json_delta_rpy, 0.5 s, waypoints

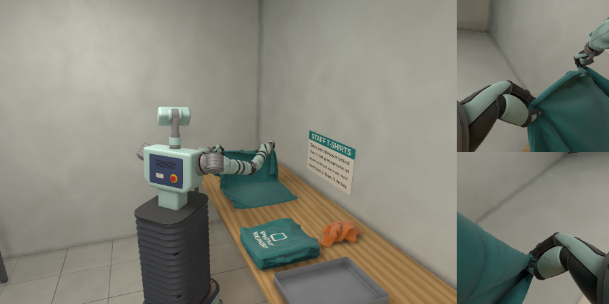R 812 -320 267, 73 0 -68, 68 1 73, 0, tips 14 36 103, 18 46 105, 3 43 103. L 538 -40 270, 69 -25 -68, -70 0 -71, 0, tips 14 -39 102, 19 -47 105, 4 -46 103. Base. Camera -1313 -1022 960, 85 43 -31, 45 -89 -1

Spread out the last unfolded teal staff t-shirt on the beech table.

{"right": {"position": {"x": -1.2, "y": 0.3, "z": -38.2}, "rotation": {"roll": 0.2, "pitch": -0.5, "yaw": 0.0}, "thumb": {"thumb_x": 1.3, "thumb_y": 14.4, "thumb_z": -7.1}, "index": {"index_x": -1.0, "index_y": -14.1, "index_z": -6.2}, "middle": {"middle_x": 0.7, "middle_y": -2.9, "middle_z": -1.0}}, "left": {"position": {"x": -1.2, "y": 0.9, "z": -38.8}, "rotation": {"roll": -0.1, "pitch": -0.5, "yaw": 0.1}, "thumb": {"thumb_x": 1.1, "thumb_y": -11.7, "thumb_z": -5.4}, "index": {"index_x": -2.4, "index_y": 11.4, "index_z": -5.1}, "middle": {"middle_x": 0.1, "middle_y": 3.4, "middle_z": -1.5}}, "base": {"forward": -0.1, "left": 0.0, "turn_left": 0.0}}
